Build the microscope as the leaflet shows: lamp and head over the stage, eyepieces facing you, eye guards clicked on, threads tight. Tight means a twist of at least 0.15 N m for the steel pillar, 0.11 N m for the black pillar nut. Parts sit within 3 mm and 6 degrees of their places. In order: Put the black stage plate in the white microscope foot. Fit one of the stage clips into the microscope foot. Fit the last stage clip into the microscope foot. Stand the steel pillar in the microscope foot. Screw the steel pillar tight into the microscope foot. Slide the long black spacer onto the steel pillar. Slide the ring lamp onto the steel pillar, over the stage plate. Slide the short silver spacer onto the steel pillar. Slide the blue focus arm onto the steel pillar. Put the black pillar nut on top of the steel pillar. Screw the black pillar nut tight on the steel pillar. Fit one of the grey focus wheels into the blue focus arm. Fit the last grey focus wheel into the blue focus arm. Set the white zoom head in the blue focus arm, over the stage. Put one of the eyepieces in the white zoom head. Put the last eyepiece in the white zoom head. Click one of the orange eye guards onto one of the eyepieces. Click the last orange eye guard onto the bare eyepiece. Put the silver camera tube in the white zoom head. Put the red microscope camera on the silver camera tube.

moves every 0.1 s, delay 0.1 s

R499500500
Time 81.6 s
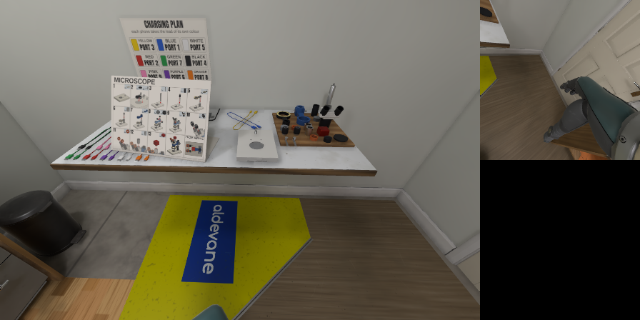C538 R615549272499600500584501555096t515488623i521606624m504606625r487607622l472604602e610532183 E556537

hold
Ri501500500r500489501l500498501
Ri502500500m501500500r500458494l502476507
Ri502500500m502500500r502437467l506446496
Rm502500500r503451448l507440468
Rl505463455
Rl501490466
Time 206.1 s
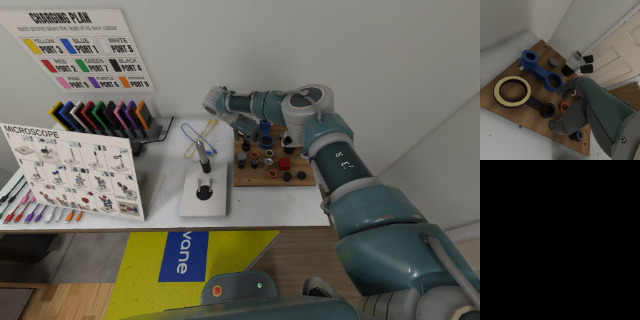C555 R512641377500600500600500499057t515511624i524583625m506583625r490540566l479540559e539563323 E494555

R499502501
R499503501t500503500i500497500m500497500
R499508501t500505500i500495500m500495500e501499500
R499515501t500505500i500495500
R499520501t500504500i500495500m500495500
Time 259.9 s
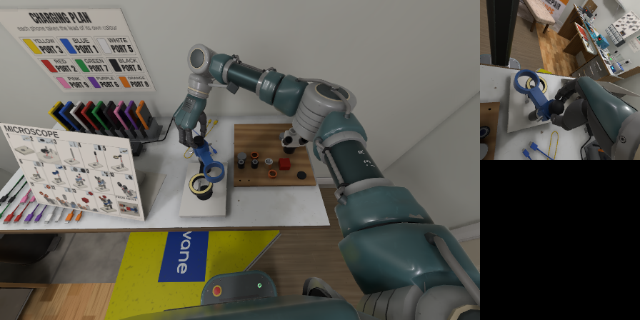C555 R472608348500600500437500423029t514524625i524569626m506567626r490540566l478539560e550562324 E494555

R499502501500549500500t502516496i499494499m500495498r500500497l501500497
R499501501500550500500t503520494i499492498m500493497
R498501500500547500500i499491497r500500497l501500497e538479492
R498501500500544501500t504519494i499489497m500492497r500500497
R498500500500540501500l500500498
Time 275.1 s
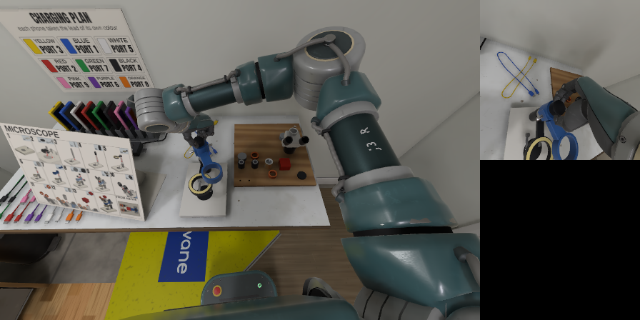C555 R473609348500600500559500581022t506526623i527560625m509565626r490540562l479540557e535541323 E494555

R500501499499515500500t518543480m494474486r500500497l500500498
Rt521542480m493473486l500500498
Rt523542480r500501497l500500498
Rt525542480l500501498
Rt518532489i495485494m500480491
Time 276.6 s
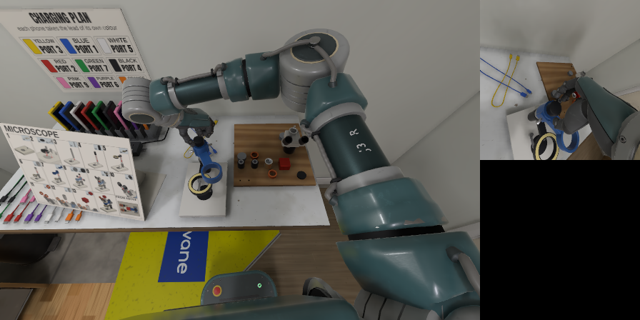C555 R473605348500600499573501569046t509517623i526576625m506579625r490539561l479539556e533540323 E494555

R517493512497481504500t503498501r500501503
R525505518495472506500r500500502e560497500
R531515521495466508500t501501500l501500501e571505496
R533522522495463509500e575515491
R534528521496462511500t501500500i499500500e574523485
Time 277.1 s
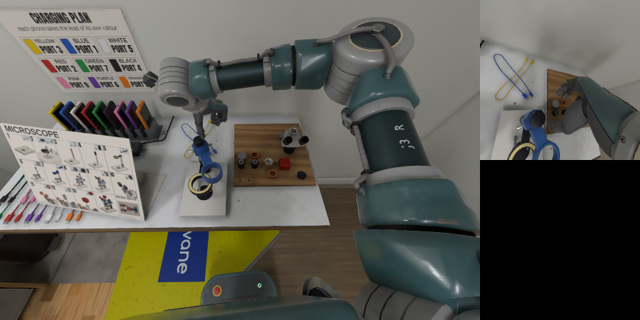C555 R483602354493599491540511591057t514511625i524583625m506583625r490540566l479539559e556537322 E494555

R533531521497462512500
R531532519498465512500
R528532517498468512500
R524531515499471512500
R521530514500474512500e522522486
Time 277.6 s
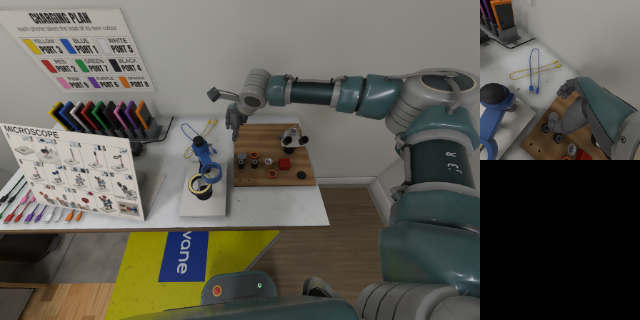C555 R501619364483596476466517592057t515511624i523583625m506583625r490540566l479539560e589555312 E494555

R518531512501476512500e514527489
R516534510501477512500e508539490
R515541507501477512500e501548490
R510539503502481510500
R502530499501489506500
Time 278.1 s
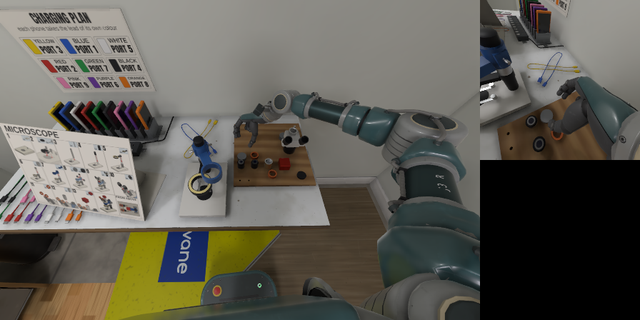C555 R510634369475591469430505571057t515511624i523583625m506583625r490540566l479539560e591570308 E494555

R498517498
R498508499500499500500
hold
hold
hold
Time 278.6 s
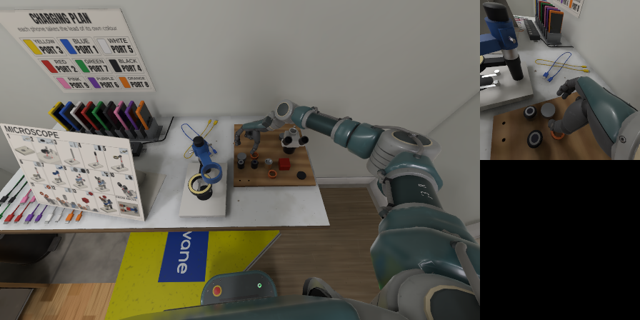C555 R511643368473590467423500564057t515511624i523583625m506583625r490540566l479539560e588578307 E494555

R497507498t500505500i500495500m500495500
R495514496
R494520494i500495500m500495500
R493520494t500504500i500495500m500495500
R494518495t500504500i500495500m500495500
R495514497t500504500i500496500m500495500
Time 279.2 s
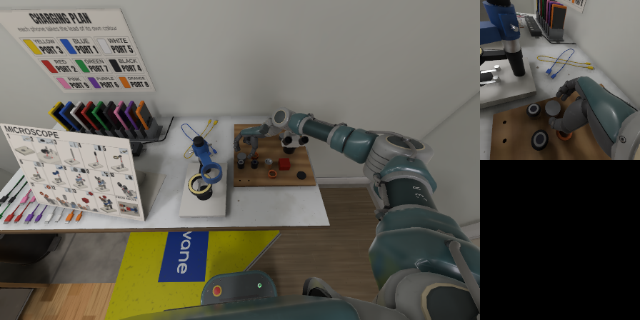C555 R509649365473590467423501564045t515516625i523576625m506576625r490540566l479539560e587581307 E494555

R497509498t500504500i500496500m501495500
Rt500504500i500496500m500495500
Rt500505500i500496500m500495500
Rt500500499i500501500m500495500
Rt500499500m500495500
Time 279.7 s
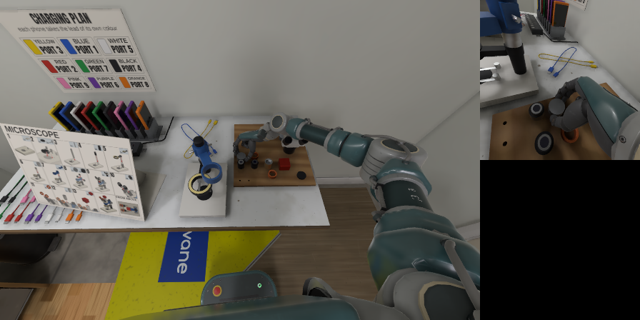C555 R508652364473590467423500564034t515521625i523571625m506569625r490540566l479539560e587583307 E494555

Rt500507499i500497500m500498500
Rt501520496i499491499m499494498r500501498l500500498
Rt502529492i499486497m499490496r500500497
Rt503529491i499486496m499487495r500500497l501500497
Rt503528491i498484496m499486495r500500497
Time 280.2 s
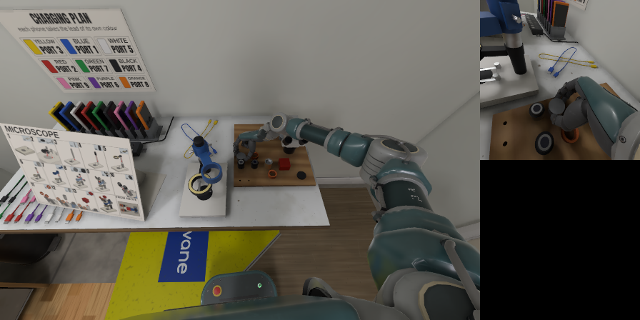C555 R508652364473590467423500564029t515524624i524570626m506568625r490540563l479539557e587583307 E494555

R501501500r500500497l501500497
R501493500r500500497e506491500
R500481501t502525492i499486496m500488496r500500497l500500498e509486500
R497464501t501520495i499489497m501491497r500500497l500500498e512479500
R496451499l500500498e514473500
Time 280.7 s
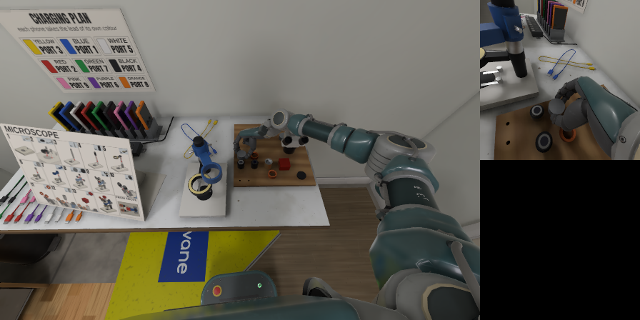C555 R508644364473590467423500564029t515524624i524570626m506567625r491540559l479539554e589578307 E494555

R495442498r499501498l500501498e514469500
R492439497t502524493i499488497m499490496e511471500
R489439496t502527491i499487496m499488495l500501499e509469500
R486439494t503530490i498485496m499487495r500502499l500501499
R482440491500499499500t503529490
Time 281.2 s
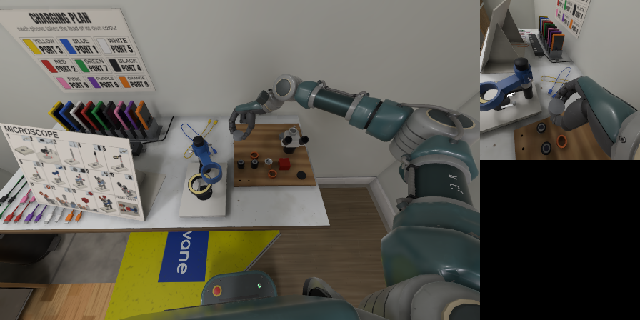C555 R503610362473591467423500564029t515524624i524569625m506567625r490541557l479541551e593561308 E494555

R477443488501500497500l500501499
R467448484505501490500i499485496r500501499e488460508
R460456480509502482500e474449513
R454472476513503474500e457444516
R453490476517504469500t502525492i498486496m500488495e441444515
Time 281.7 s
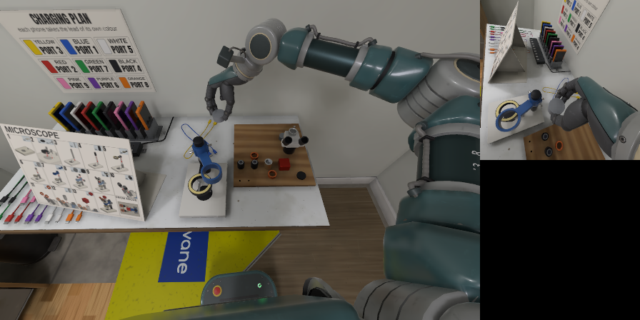C555 R486585352496598480426511567029t515525624i524569625m506567625r490543556l478542550e580538315 E494555

R454507478519504468500t502527491e427451512
R457519479520504468500t502528491i498485496m500487495
R460531481521504468500
R463539483522504468500e404500497
R466547486522504469500e407532496
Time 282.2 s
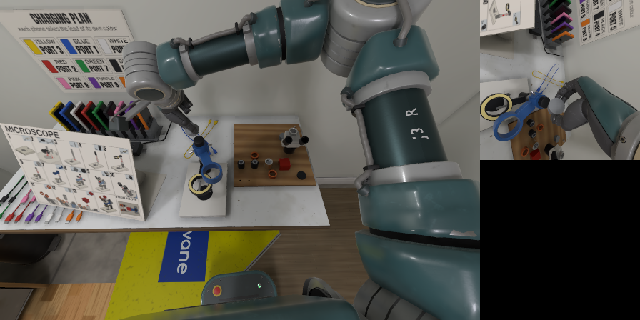C555 R467595343553583514443523579029t515524624i524569625m507567625r490543556l478542550e533523318 E494555

R468552488522503470500e415557492
R474551491520501474500e431563487
R481545494517500478500e451558484
R490534500512500485500e471546488
R496523504507500491500
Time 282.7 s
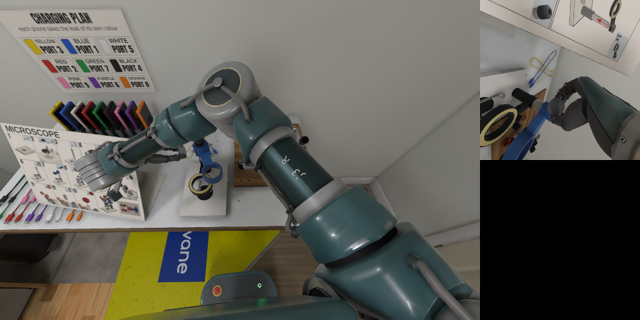C555 R457615339582547533455518587029t515524624i524569625m507567625r490543556l478542550e502548313 E494555

R500513504t501525492i499487496m499488495e498515499
R499506502500500498500t501520494i499489497m499491496e504507502
hold
Rt501520495m500491497
hold
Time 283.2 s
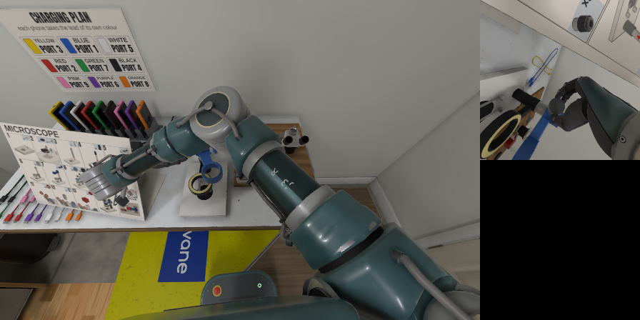C555 R457618340585540535456517588029t515524624i524569625m506567625r490543556l478542550e498556311 E494555

hold
hold
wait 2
R500503503501500497500e502505501
R502503504503500495500e505511502
R504503504502500496500e505508503
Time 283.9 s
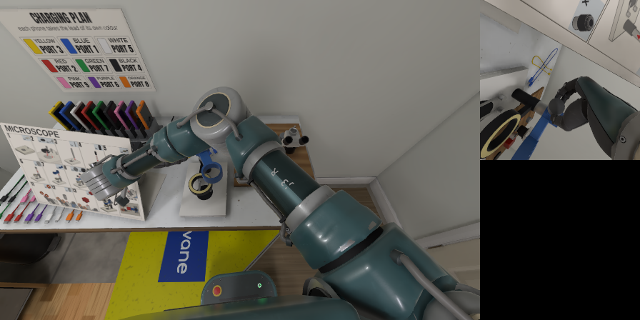C555 R457619341586538535456517588029t515524625i524569625m506567625r490543556l478542550e498560311 E494555

R506502504501499497500e508503505
R506502504e510502506
R505502504500500500500e510503506
Re509502505
Rt502524493i498488497m499490497
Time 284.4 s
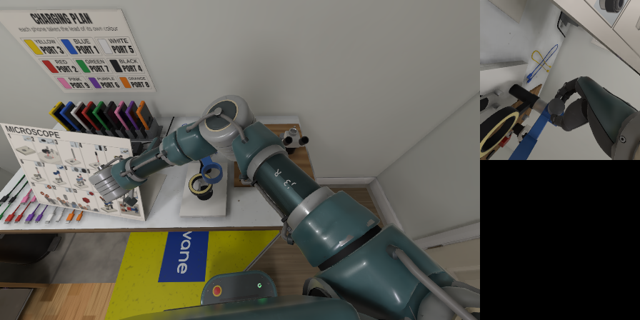C555 R460619342586534537456517588029t515523625i524569625m506567625r490543556l478542550e501562312 E494555

R499503501t501521494i499490497m500491497
Rt502521494
hold
R500502502501502498500t502523494i498489498
R501503503502503497500t503526492i498488497m499489496e499506499
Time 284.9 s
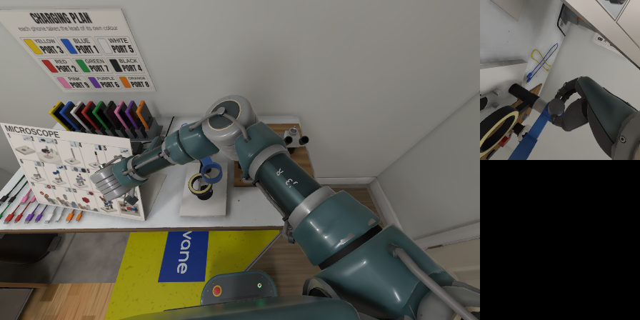C555 R461619343587534536456517588029t515523624i524569625m507567625r490543556l478542550e502562313 E494555

R503503504t503524493i498489497m499490496
R504502504500501499500t503523494m499491497e508505504
R503502504t503525492i499488496m500489496e508504504
Rt502521494i499490497m500492497
R499502501t502523494m500491497
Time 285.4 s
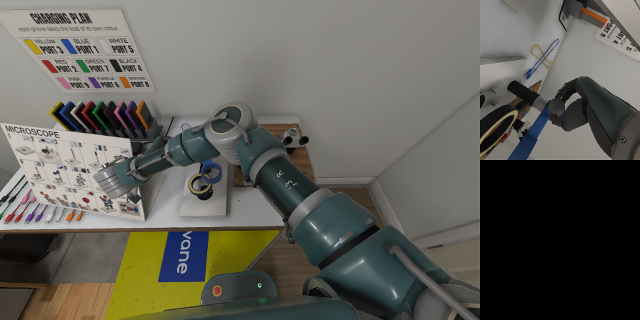C555 R463619344589531534460516590029t515523624i523568625m506567625r490543556l478542550e503565312 E494555

Rt502526492i499488497m500490496
Rt502521495i499490498m500492497
R500502502t501507499i500497499m500497499
R502502502t500499500i500501500m499500500
Rt500499500i500501500m500501500e508502504
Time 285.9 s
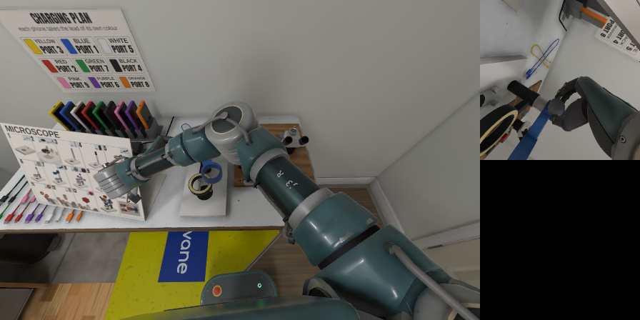C555 R463619344589531534460517590031t515522625i524569625m507567625r490543556l478542550e503565313 E494555

Rt500499500i500502500m500502500
Rt500498500i500503500m500503500
R498500502t500495500i500506500m500507500r500499501l500499501
R496492502t500490499i500511500m500512500r500499502l501497503e501489502
R495481503m500511500r500499505l500499504e501480503
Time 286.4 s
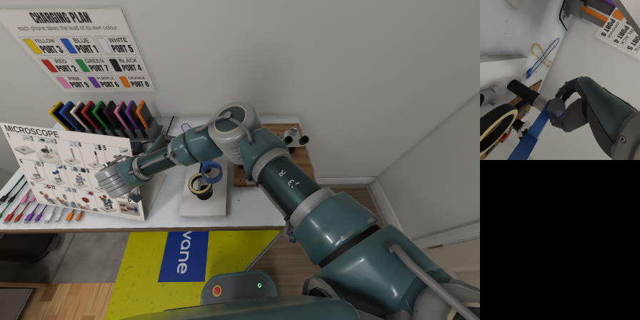C555 R463618344589531534460517590041t515518625i524575625m506573625r490542556l478541551e504564313 E494555

R501470510501501503500t500495500i500505500r500499504l500499503e510473508
R511465519502503507500r500499506l500500505
R528470530502506513500r500499505e545484521
R542479539503509518500r500499504l501500504e560493523
R551488543504512520500r500500502e565499519
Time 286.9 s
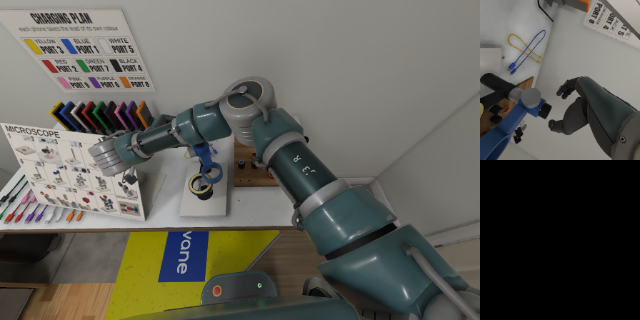C555 R471603354585543530464508593056t514511624i524582625m506582625r490540564l478539558e520555321 E494555

R552495542503513520500e563500514
R553504540503514519500e559503508
R554508539502514517500e557506503
R554511538501514516500e551506500
R554518536501515516500e549511496
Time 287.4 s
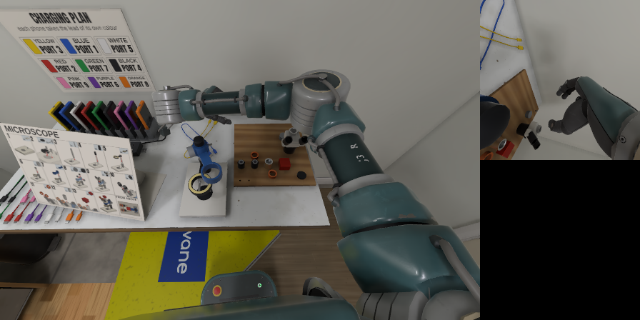C555 R500604374570570512488494599056t514511624i524582625m506582625r490540566l479539559e549558324 E494555

R554522534500515515500e543516494
R554526532500515513500
R553532528499514512500
R551535524499514511500
R548541519498512509500
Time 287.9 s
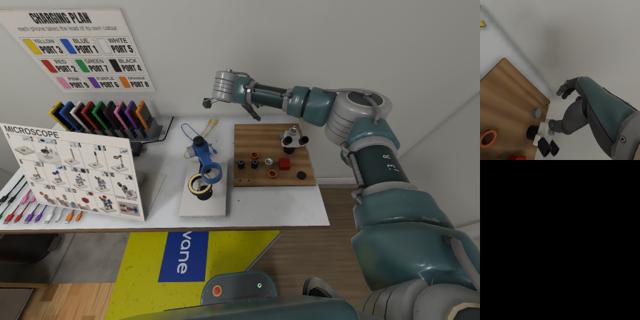C555 R526615389553585496515495599056t515511624i524582625m506582625r490540566l479539559e564565321 E494555

R543546515498510507500
R536545509499508505500e514515492
R527540503500505503500
R517530500
R509521499
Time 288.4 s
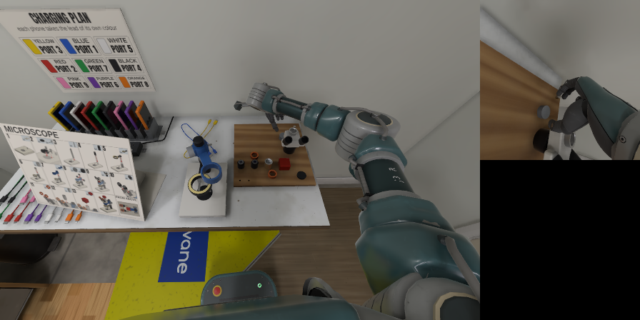C555 R549639394540590485533501594056t515511624i524582625m506582625r490540566l479539559e572575316 E494555

R503511499500500500500
R500505500
hold
hold
R499501501
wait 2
R499500501
